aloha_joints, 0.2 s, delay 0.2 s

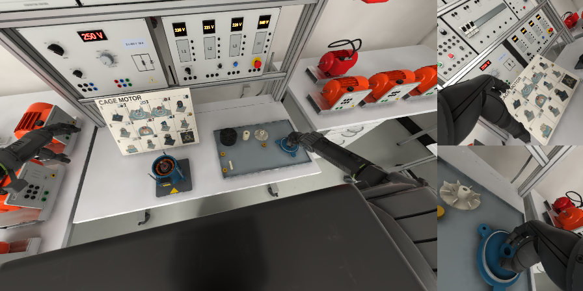R joints -1 59 -26 82 27 -33 50, 441 -483 32, 0 -1 -100, 93 -36 0, 26, tips 12 19 104, 20 57 105, 5 57 105, -8 34 50, -18 33 45. L joints -26 51 39 123 84 -54 -22, 429 381 337, 38 -18 -91, -82 38 -42, 81, tips 13 10 103, 18 -89 104, 3 -90 105, -11 -90 102, -24 -88 86. Torso joints 798. Base. Camera 117 -14 721, 49 -10 -86, -20 -98 0
[-0.461, 0.896, 0.680, 2.141, 1.466, -0.940, -0.386, 1.00, 0.013, 0.010, 0.103, 0.018, -0.089, 0.104, 0.003, -0.090, 0.105, -0.011, -0.090, 0.102, -0.024, -0.088, 0.086, -0.019, 1.022, -0.455, 1.431, 0.468, -0.575, 0.878, 0.32, 0.012, 0.019, 0.104, 0.020, 0.057, 0.105, 0.005, 0.057, 0.105, -0.008, 0.034, 0.050, -0.018, 0.033, 0.045, 0.798, 0.000, 0.000, 0.000]

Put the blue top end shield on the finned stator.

[-0.463, 0.894, 0.683, 2.141, 1.468, -0.941, -0.389, 1.00, 0.013, 0.010, 0.103, 0.018, -0.089, 0.104, 0.003, -0.089, 0.105, -0.011, -0.090, 0.102, -0.024, -0.088, 0.086, -0.089, 1.122, -0.399, 1.628, 0.479, -0.674, 0.945, 0.14, 0.014, 0.035, 0.100, 0.019, 0.052, 0.104, 0.005, 0.049, 0.103, -0.008, 0.035, 0.048, -0.017, 0.034, 0.043, 0.798, 0.000, 0.000, 0.000]
